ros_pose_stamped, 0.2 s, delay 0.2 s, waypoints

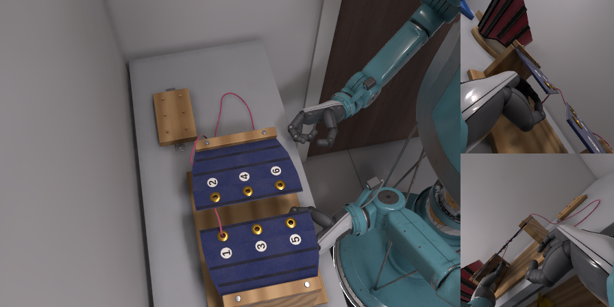R 350 -157 814, 45 89 0, 89 -45 0, 12, tips 18 28 107, 17 66 108, 6 44 74. L 475 7 840, 83 -55 5, -55 -83 1, 0, tips 18 -39 107, 19 -50 108, 7 -44 63. Base. Camera 636 326 1674, -11 -51 -85, -97 25 -3
right_pose: {position: {x: 0.3501, y: -0.1567, z: 0.8145}, orientation: {x: -0.600, y: -0.373, z: -0.602, w: 0.371}}
right_gripper: {position: 0.0115}
right_thumb: {thumb_x: 0.0179, thumb_y: 0.0282, thumb_z: 0.1069}
right_index: {index_x: 0.0174, index_y: 0.0659, index_z: 0.1075}
right_middle: {middle_x: 0.0065, middle_y: 0.0436, middle_z: 0.0743}
left_pose: {position: {x: 0.4745, y: 0.0071, z: 0.8400}, orientation: {x: 0.661, y: -0.197, z: 0.692, w: 0.212}}
left_gripper: {position: 0.0000}
left_thumb: {thumb_x: 0.0177, thumb_y: -0.0388, thumb_z: 0.1066}
left_index: {index_x: 0.0194, index_y: -0.0496, index_z: 0.1078}
left_middle: {middle_x: 0.0068, middle_y: -0.0440, middle_z: 0.0634}
base: {forward: 0.0000, left: 0.0000, turn_left: 0.000}

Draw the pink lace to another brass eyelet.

right_pose: {position: {x: 0.3505, y: -0.1567, z: 0.8146}, orientation: {x: -0.603, y: -0.373, z: -0.600, w: 0.370}}
right_gripper: {position: 0.0117}
right_thumb: {thumb_x: 0.0179, thumb_y: 0.0283, thumb_z: 0.1069}
right_index: {index_x: 0.0176, index_y: 0.0662, index_z: 0.1075}
right_middle: {middle_x: 0.0065, middle_y: 0.0439, middle_z: 0.0748}
left_pose: {position: {x: 0.4250, y: -0.0083, z: 0.8414}, orientation: {x: 0.633, y: -0.246, z: 0.684, w: 0.268}}
left_gripper: {position: 0.0005}
left_thumb: {thumb_x: 0.0205, thumb_y: -0.0552, thumb_z: 0.0959}
left_index: {index_x: 0.0232, index_y: -0.0346, index_z: 0.0963}
left_middle: {middle_x: 0.0068, middle_y: -0.0444, middle_z: 0.0633}
base: {forward: 0.0005, left: -0.0004, turn_left: 0.000}
